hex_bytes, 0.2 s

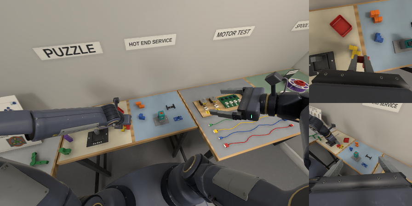R 251 326 290, -64 52 56, 59 -12 80, 110. L -174 564 340, 1 91 41, 100 -1 0, 18. Base. Camera 670, 0 76 65, 100 0 0

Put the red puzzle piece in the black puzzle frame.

8008008008008008000007C26C47CE96480551CEB5800800800
